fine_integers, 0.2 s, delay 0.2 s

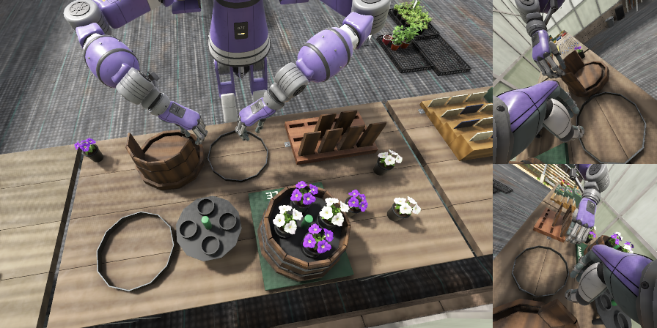R 465 -200 208, 1 2 -100, 31 95 2, 26, tips 15 26 124, 21 67 126, 4 67 125, -13 68 122. L 458 -13 185, 1 -2 -100, -12 99 -2, 26, tips 15 -26 124, 21 -67 125, 4 -67 125, -13 -68 122. Base. Camera 974 -71 838, -51 4 -86, 12 99 -3
46491,-19951,20763,4948,30973,326,2574,1528,2647,12447,2131,6717,12569,401,6724,12529,-1270,6774,12163,45761,-1253,18463,-1961,31238,-315,2647,1464,-2581,12441,2086,-6722,12503,418,-6734,12510,-1272,-6756,12172,0,0,0

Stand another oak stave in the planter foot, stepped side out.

46476,-20103,20750,4960,30957,330,2607,1540,2625,12449,2130,6786,12571,404,6698,12534,-1268,6819,12165,45729,-1398,18472,-1951,31235,-302,2697,1480,-2552,12415,2083,-6727,12501,421,-6738,12507,-1269,-6760,12169,-3494,2381,1437
